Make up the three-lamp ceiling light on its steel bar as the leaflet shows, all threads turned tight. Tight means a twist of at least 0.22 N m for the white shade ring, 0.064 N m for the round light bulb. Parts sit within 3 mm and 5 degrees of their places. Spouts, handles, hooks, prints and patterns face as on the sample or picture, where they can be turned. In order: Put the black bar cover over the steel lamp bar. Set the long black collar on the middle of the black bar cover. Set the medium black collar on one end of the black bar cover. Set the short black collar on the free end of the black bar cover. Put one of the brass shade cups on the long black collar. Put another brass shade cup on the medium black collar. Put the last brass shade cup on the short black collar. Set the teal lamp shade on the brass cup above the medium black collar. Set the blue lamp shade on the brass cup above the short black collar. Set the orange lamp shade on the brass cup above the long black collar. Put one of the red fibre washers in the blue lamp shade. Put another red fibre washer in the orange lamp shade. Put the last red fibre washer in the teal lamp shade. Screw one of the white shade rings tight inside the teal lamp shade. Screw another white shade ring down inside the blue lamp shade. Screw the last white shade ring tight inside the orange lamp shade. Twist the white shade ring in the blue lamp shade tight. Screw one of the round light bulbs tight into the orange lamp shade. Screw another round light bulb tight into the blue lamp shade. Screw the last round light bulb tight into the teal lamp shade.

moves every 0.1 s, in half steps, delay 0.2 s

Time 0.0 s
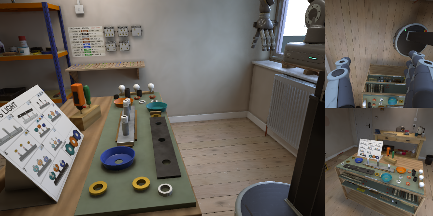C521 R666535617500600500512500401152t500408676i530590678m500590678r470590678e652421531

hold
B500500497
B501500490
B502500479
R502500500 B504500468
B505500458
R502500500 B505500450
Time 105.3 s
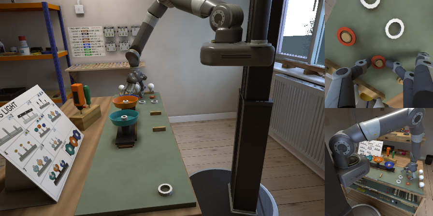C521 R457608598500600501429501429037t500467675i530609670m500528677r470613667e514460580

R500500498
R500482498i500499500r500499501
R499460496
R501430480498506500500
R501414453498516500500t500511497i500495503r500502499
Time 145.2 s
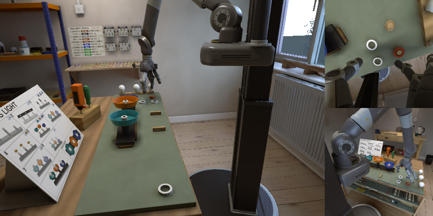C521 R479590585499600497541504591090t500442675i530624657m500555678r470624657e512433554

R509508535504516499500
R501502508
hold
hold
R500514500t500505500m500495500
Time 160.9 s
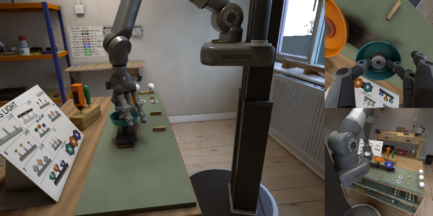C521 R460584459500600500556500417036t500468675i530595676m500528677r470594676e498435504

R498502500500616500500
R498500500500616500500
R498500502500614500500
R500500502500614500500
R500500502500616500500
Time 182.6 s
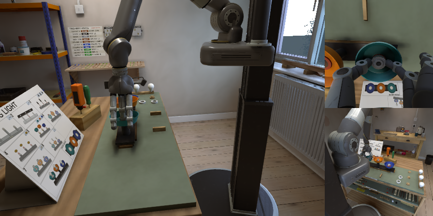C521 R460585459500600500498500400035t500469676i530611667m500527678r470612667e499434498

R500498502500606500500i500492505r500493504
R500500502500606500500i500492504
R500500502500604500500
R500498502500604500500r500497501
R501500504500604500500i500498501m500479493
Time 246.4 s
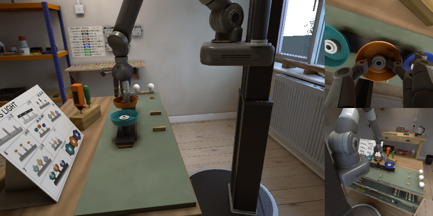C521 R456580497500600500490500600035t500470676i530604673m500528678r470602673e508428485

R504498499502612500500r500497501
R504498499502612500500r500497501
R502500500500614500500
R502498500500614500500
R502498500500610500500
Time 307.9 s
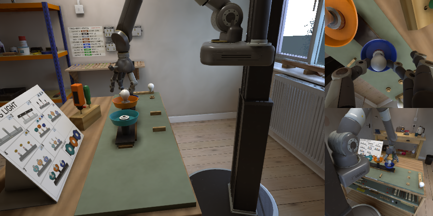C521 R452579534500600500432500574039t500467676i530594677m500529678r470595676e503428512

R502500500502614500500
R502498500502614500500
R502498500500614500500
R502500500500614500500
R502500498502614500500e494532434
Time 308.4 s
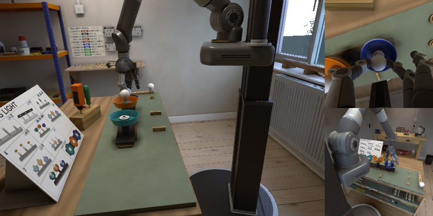C521 R452579534500600500536500593039t500467676i530594677m500529678r470595676e501432498

R502500498502610500500
R500500498500598500500
R500498500500578500500
R500498500500544500500
hold
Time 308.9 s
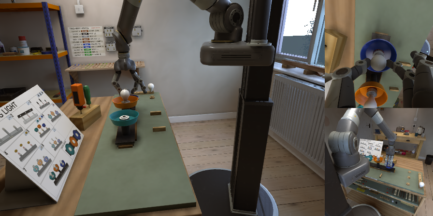C521 R452579534500600500599500514039t500466676i530594677m500529678r470595676e499440483

hold
Rt500508498m500488496
R500500500500496500500t500503499m500496499
R500502500500492500500t500499500m500501500
R500502500500486498500t500498500m500502500
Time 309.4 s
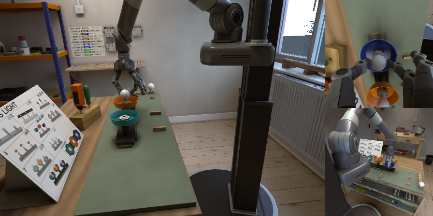C521 R452579534500600500600500495039t500466676i530594677m500529678r470595676e499442480

R500502500500466498500t500496500m500503500
R500502500500442500500t500496500m500504500
R502500502500416500500i500502499m500504500r500502499
R502500502500398500500t500499500i500516492r500515492
R498500502500392500500i500517491r500520489
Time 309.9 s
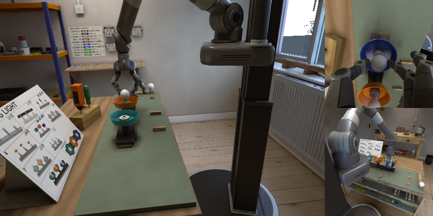C521 R452580534500600500597500522047t500463676i530594677m500533679r470595676e499440484

R498500502500390500500i500516490r500520488
R500498500500390500500i500513490r500515489
R500498500498390500500i500513490r500510492
R500500500498390500500i500510492
R498500500500392500500r500505496
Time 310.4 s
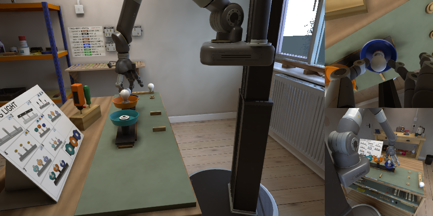C521 R452580534500600501530499595050t500462676i530614665m500535679r470619662e501433498

R500500500500392500500
R500500500500390500500i500501499
R500500500500392500500r500502498
R500498500500392500500
R500498498500392498500
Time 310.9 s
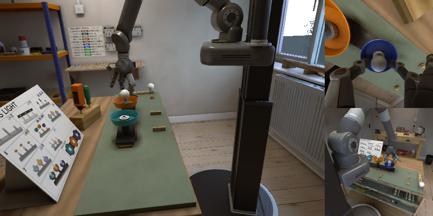C521 R452580534500600500431500572050t500462676i530624657m500535679r470623659e502429512

R500500498500392498500r500503497
R500502500500390500500
R502500502498394500500
R502500500500406500500
R500500500500422500500
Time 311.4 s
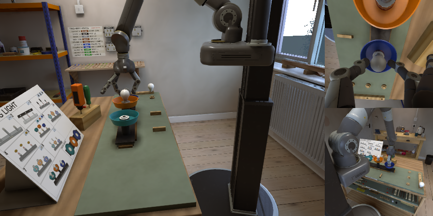C521 R452580534500600501403500474050t500462676i530624657m500535679r470623659e504428524

R500500498500456498500
hold
hold
hold
Rt500505500m500494500r500502498
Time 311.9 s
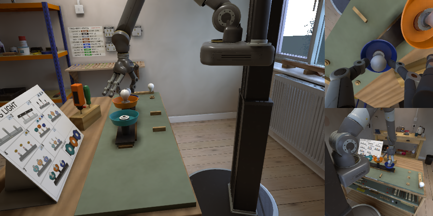C521 R452580534500600500433500426050t500462676i530624657m500535679r470623659e506428531

R500500500500504500500
R500500500500512500500t500505500m500494500
R500500500500524500500t500501500m500498500
R500500500500560500500t500504499i500499501m500494498r500502498
R500500500500596500500t500507498i500494505m500488496r500498501e492498457
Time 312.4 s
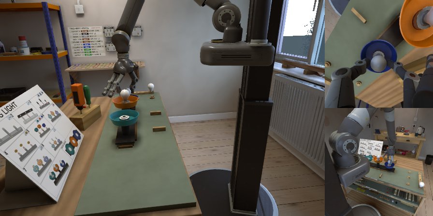C521 R452580534500600500430500429042t500465676i530624657m500530679r470622660e505428531

R500500500500612502500t500510497i500493506m500485495r500494505
R500500502500616502500i500492506r500493506
R500498502500616500500t500510498i500492506m500485496r500494504
R500498502500614500500i500492506r500495503
R502498502500614500500i500492505r500495503
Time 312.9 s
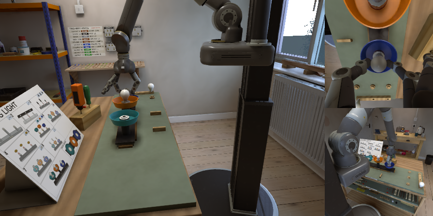C521 R452580534500600500400500508038t500467675i530618663m500528678r470615666e503428521

R502498502500616500500i500492505r500493504
R502498502500616500500i500492505r500492505
R502498500502614500500i500492505r500493504
R502500500502614500500i500492504r500495503
R502498500500614500500
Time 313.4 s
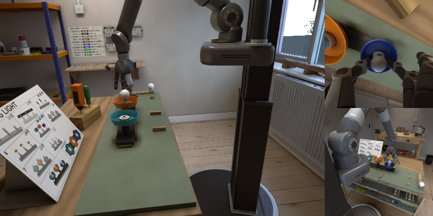C521 R452580534500600499465501593038t500467676i530606671m500528678r470605672e501430508

R504498499500614500500i500495502r500498501
R502500500500614500500
R502500500502614500500
R502498498502612500500
R502498498500606500500i500498501r500499500
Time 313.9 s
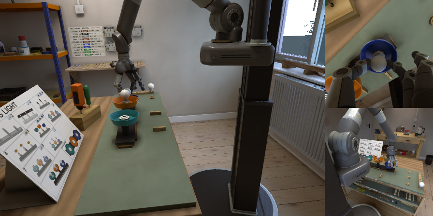C521 R452580534500600499576500565038t500467676i530596675m500528678r470599675e499437489

R502500498500590500500
R502498498500552500500r500498500
R502498498500516500500r500497501
hold
hold
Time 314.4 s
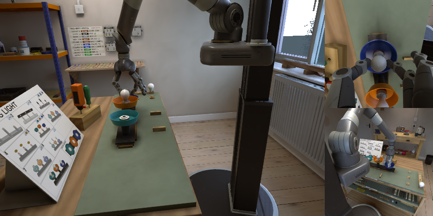C521 R452580534500600500600500495038t500467676i530595676m500528678r470597675e499443480

R500498498500496500500t500505499m500493498
R500498498500494500500t500501500m500499500r500501500
R502498498500490500500t500498500m500501500
R502500500500484498500t500497500m500502500
R502500500500464498500t500496500m500503500
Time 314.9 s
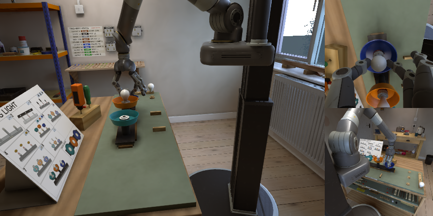C521 R452580534500600500600500495039t500467676i530595676m500529678r470596676e499443480

R500500500500440500500t500496500i500509496m500506500r500508496
R500498502500416500500i500517491m500505500r500516491
R500498502500398500500t500499500i500520488r500516490
R498500502500390500500i500516489r500515490
R500500502500390500500t500501500i500514490r500513490
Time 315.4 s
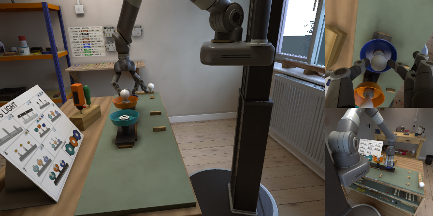C521 R452580534500600500592500540050t500462676i530603673m500535679r470604672e499439486

R498500500500390500500i500510492r500510492
R500498500498390500500
R500498500498392500500r500503497
R500500500500392500500
R500500500500390500500r500501499
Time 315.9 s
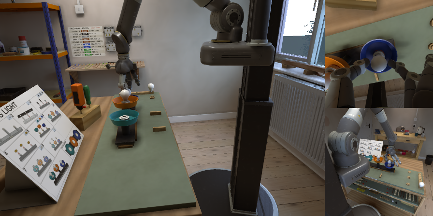C521 R452580534500600500509500600051t500462676i530623658m500536679r470623659e501432501

R498500500500390500500
R500500500500392500500
R500500500500392500500
R500498500500392498500
R500498500500392498500
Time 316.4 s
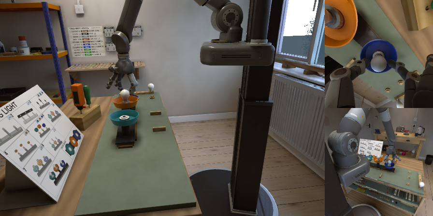C521 R452580534500600500417500556051t500462676i530624657m500536679r470625657e502428515

R500500500498390500500
R502502500498394500500
R502500500500406500500
R500500498500424500500
R500500498500456500500
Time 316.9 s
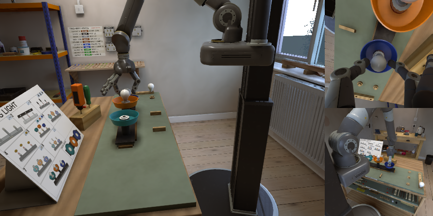C521 R452580534500600500411500455051t500462676i530624657m500536679r470625657e505428527

hold
hold
hold
Rt500506500m500494500
R500500500500504500500
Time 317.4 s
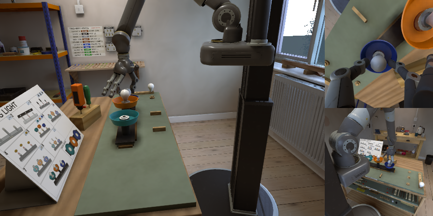C521 R452580534500600500433500426051t500462676i530624657m500536679r470625657e505428531

R500500500500512500500t500506500m500494500
R500500500500524500500t500502499m500498499
R498500500500560500500t500504499i500497502m500494498r500497503e493498469
R498500500500596500500t500508497i500493506m500488496r500493506
R500500500500612500500t500509497i500492506m500486496r500493506
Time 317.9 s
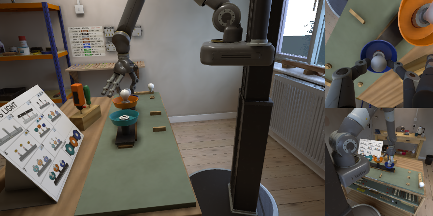C521 R452580534500600500426500433041t500466676i530624657m500531679r470625657e505428530

R500498500500616500500i500492506r500492506
R500498502500616500500t500510497i500492506m500486496r500492506
R500498502500614500500t500510498i500492505r500492506
R500498502500614500500i500492505r500492505
R502498502502614500500i500492505r500492505
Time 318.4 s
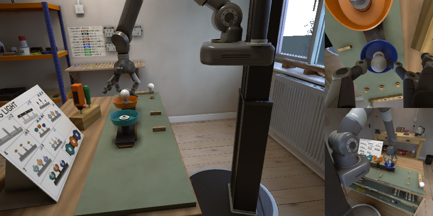C521 R452581534500600500405500530038t500467675i530614665m500529678r470615665e503428518

R502498500502614500500i500492505r500492505
R502498500500616500500i500492505r500492505
R502498502500616500500i500491504r500494503
R502498502500614500500
R502498500502614500500
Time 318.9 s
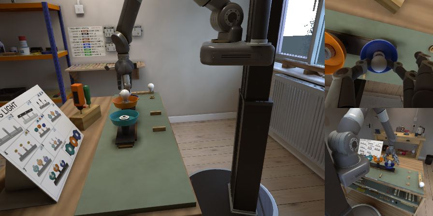C521 R452581534500600500497500600038t500468676i530600674m500529678r470601674e500432501

R502498500502614500500i500499501r500497501
R502498500500614500500
R504500499500612500500r500496501
R502498498500604500500
R502498498502590500500
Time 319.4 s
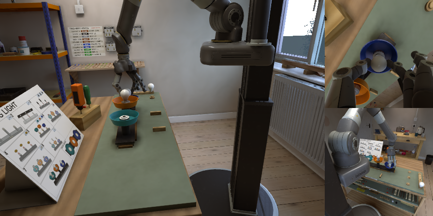C521 R452581534500600500583500556038t500467676i530595676m500529678r470597675e499437489

R502498498502552500500
R502498498500516500500
hold
hold
R502498498500496500500t500505499m500493499
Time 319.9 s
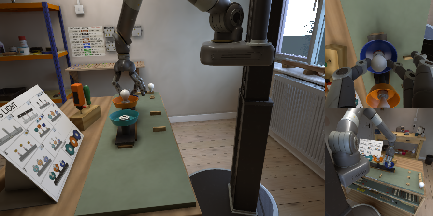C521 R452581534500600500600500494038t500467676i530595676m500529678r470594676e498443480

R502498498500494500500t500499500m500499500
R502498498500492500500t500498500m500501500
R502498500500486500500t500497500m500503500
R500500500500464500500t500497500m500504500
R500500502500440498500t500497500i500502499m500504500r500502499
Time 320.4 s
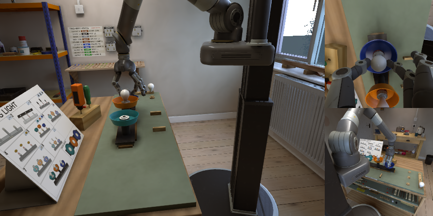C521 R452581534500600500600500497041t500466676i530595676m500530678r470594676e498443480

R500500502500416498500i500508496r500509496
R500500502500396500500t500499500i500517491r500519490
R500500500500390500500i500517490m500501500r500518490
R500498500500390500500i500516489r500516490
R498498500498390500500i500512491r500513490
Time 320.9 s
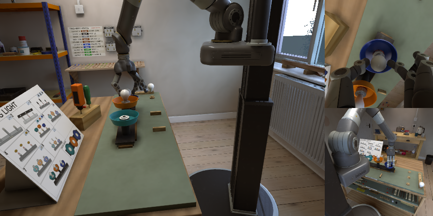C521 R452581534500600500581500558049t500462676i530603672m500535678r470603672e499437489

R500500502498390500500i500510492
R500500502500392500500r500504496
R500498500500392500500i500503497r500503497
R500500498500392500500i500502498r500503497
R498500500500392500500
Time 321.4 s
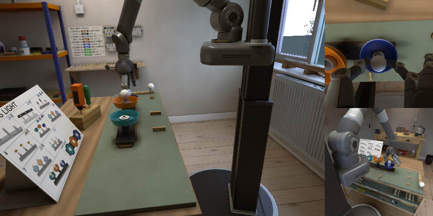C521 R452581534500600500488500599049t500462676i530623659m500535678r470619662e501431504

R500500500500390500500r500506495
R500500500500392498500r500507494
R500498500500392498500r500505496
R500498498498392500500r500503497
R502500500498390500500
